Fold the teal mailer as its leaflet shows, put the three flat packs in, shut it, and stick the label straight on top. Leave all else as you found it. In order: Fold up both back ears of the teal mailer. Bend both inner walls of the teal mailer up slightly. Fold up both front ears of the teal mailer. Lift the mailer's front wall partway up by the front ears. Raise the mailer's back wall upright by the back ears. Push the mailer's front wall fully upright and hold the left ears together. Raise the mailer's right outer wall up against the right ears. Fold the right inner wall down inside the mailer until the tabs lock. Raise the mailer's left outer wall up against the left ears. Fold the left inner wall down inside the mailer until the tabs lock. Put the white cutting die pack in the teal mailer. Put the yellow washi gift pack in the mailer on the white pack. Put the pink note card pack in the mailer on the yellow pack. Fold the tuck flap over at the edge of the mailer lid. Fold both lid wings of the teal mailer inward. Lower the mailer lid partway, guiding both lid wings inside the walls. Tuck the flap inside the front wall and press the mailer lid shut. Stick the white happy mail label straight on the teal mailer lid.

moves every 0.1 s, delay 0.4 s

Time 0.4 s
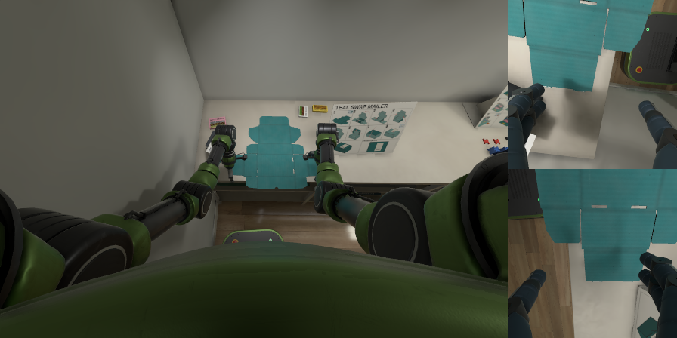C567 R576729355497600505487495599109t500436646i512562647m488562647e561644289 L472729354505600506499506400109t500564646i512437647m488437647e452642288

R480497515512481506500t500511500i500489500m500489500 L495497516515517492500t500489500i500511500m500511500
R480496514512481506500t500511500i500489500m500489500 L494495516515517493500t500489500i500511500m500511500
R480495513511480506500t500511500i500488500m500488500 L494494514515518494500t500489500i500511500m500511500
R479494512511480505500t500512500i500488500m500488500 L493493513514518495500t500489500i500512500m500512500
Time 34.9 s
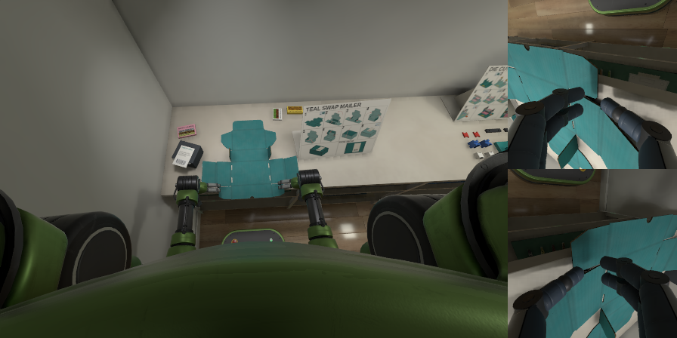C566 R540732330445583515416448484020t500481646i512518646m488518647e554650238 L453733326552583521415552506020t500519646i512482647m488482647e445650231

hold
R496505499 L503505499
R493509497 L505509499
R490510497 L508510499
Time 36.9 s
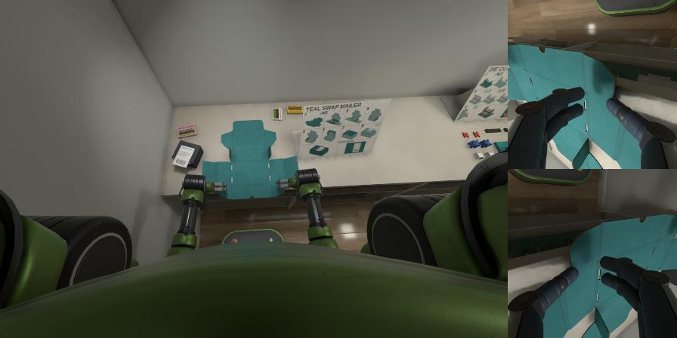C566 R535728330442580514419444483027t500474647i512518646m488518647e555649236 L459728326556581520417555507027t500526647i512482647m488482647e445649230

Rt500495504 L514503501500499501500t500508504i500507499m500507499
R495500498499499505500t500490505 L508506499499497511500t500502501i500512496m500512496
Rt500487506 L506508498499497517500t500499500i500513495m500513495
Rt500484506 L505509498498496518500t500494498i500516494m500516494
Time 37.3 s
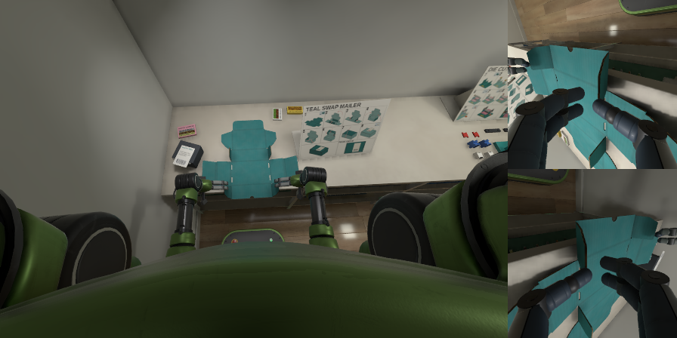C566 R529723330426566510433428480005t500496640i512518646m488518647e553650239 L465723327572567518431571512005t500505640i512483647m488483647e446650232

Rt500482507 L504509499498496519500t500495499i500513495m500512495
Rt500480507 L503510499498496519500t500500502i500511497m500508498
R499504499t500478507 L503512500499496519500t500504504i500507499m500503500
Rt500476506 L502512499499497514500t500508505i500504500m500500501
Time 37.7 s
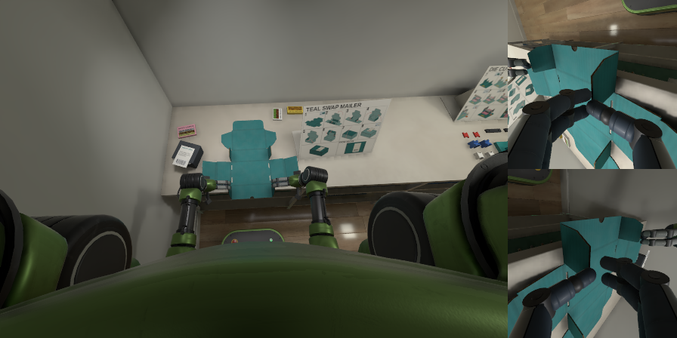C566 R527722330422562509438424480006t500495641i512518646m488518647e553650239 L468724327564574520424564509000t500500637i512491644m488493643e443649231

Rt500474506 Lt500512507i500501500m500498502
Rt500473506 L501514498t500514508m500497502
R496507498499500499500t500472506 L501516498
R486508497499501495500t500471506
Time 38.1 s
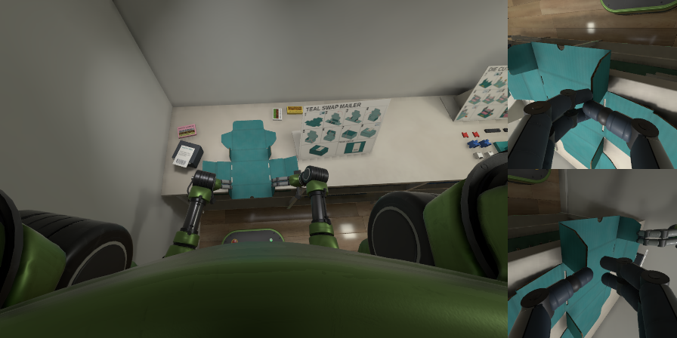C566 R527722330422561509438424480009t500492642i512518646m488518647e553650240 L468724328549584522413549505000t500498636i512491645m488495643e441650233

R475509497499502490500t500470506
R465512496500503486500t500468506
R461517496500503483500t500466507 Lt500515509i500505499m500502500
R463523496500503482500t500463507
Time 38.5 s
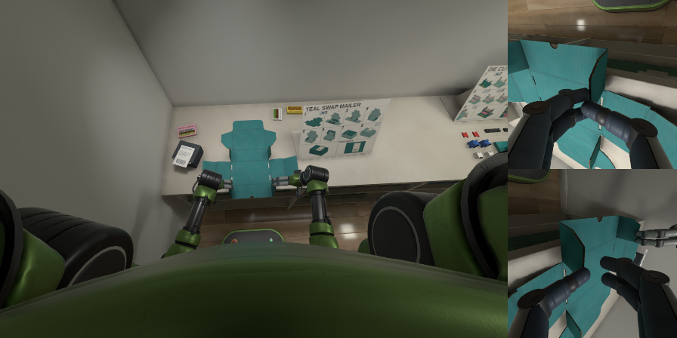C566 R527721331422562510438424480013t500488643i512518646m488518647e553650240 L468725329544587523410544504000t500495635i512488646m488492644e440650234

R468527496500503483500t500461507 Lt500514508i500506498m500504499
R475520501501503488500t500487501
R482519500501502492500t500502500 Lt500513508i500508497m500505499
R488520500500501494500t500510500 L501512497499501499500
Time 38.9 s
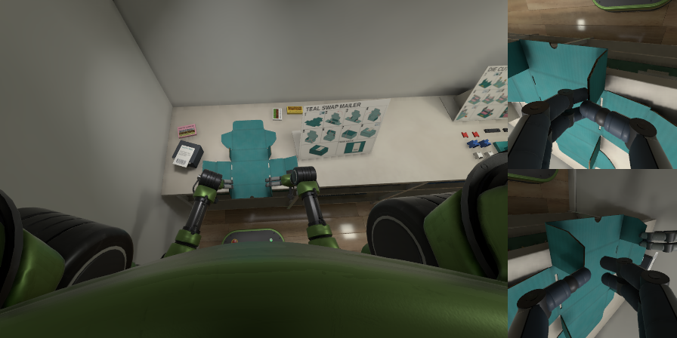C566 R519722331430571512429433481011t500490642i512518646m488518647e557650239 L468725329544587523410544504000t500495635i512488646m488490645e440650235

R490521500t500514499 L501510497499502496500t500512508i500508497m500506499
R491520500499500499500t500517499 L500509496499502493500t500513508i500506498m500504500
Rt500516498 L500507496499502492500t500517509i500500499m500498501
Rt500512499 L500506496499502492500t500519510i500496500m500494502
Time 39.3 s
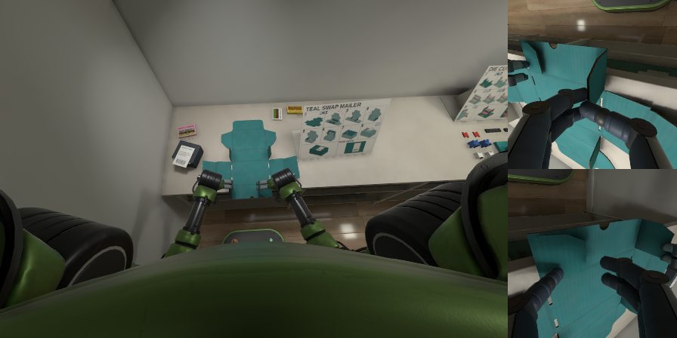C566 R510730329444582515417447484045t500457649i512518646m488518647e560650243 L468725328544587523410544504000t500494634i512488646m488490644e440650234

Rt500507500 L500504496499502492500t500523510i500494500m500491502
L501503496499502491500t500528512i500493501m500492502
L503503496500502491500t500532512i500496501
Rt500495503 L507503496500503488500t500534512m500498500
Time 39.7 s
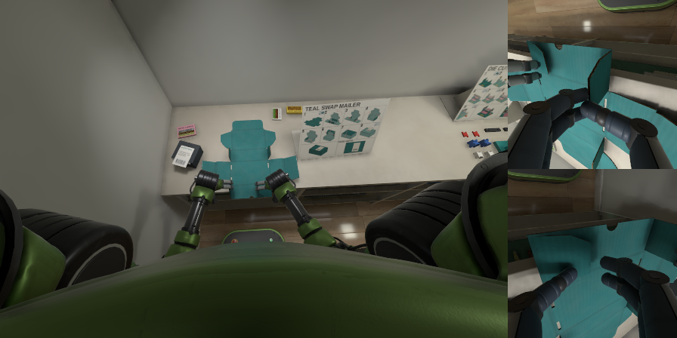C566 R509733329448584516415451484022t500479645i512518646m488518647e559651245 L468725328551583522414551506000t500496635i512488646m488491645e440650232

Rt500494503 L512504497500504486500t500537511
R498504499t500492503 L520507498500502491500t500538511
Rt500491503 L526511499499500499500t500539509
Rt500490504 L531518499498498508500t500540508
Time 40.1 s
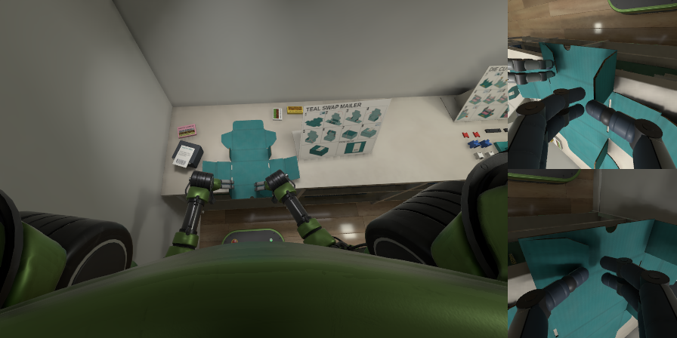C566 R509734329447584515415449484014t500487643i512518646m488518647e560651245 L469723328559578521420559508004t500504638i512482647m488482647e442649231

Rt500489504 L530524500498498512500t500540507
Rt500488504 L525528500498498513500t500541506
Rt500487504 L520520503500498510500t500502500
Rt500486504 L515520501500498507500t500489500
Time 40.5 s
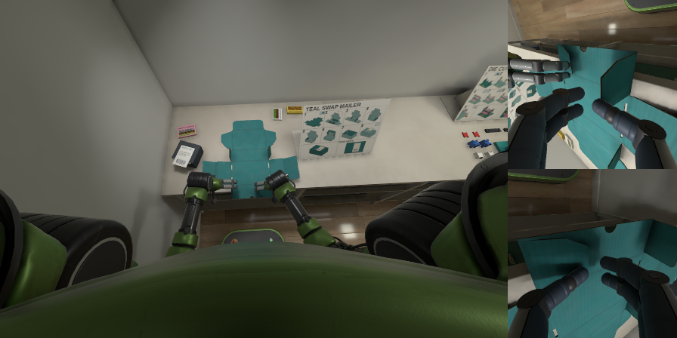C566 R508734329447583515416449484015t500486644i512518646m488518647e559651246 L476722328565573521425565510010t500509642i512482647m488482646e441650233

R499504499t500485504 L510518500500499505500t500482499
R501497499t500484504 L505510499t500483499
R504490499500500500500t500484504 L501500499500500500500t500486498
R508485499503501499500t500485504 L497490499502499500500t500489498
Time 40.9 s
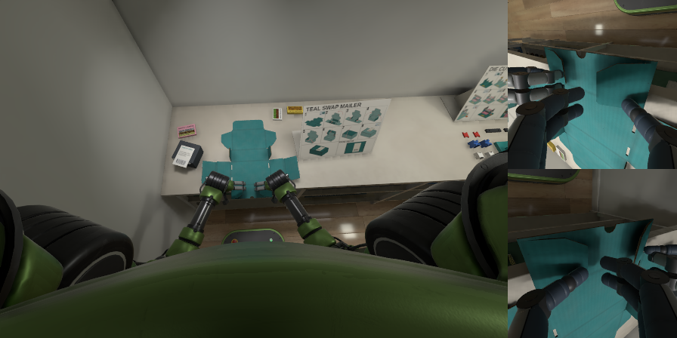C566 R509734329447583515416449484015t500486644i512518646m488518647e560650245 L484730327554581521416554507044t500544648i512482647m488482646e440650238

R511482499507502497500 L493484498506498503500t500491498
R514483497512503495500t500496501 L489483496511497507500t500494499
R515486496517504493500t500501500 L486487494516496510500
R516491495520505491500t500504499 L484491493519495511500
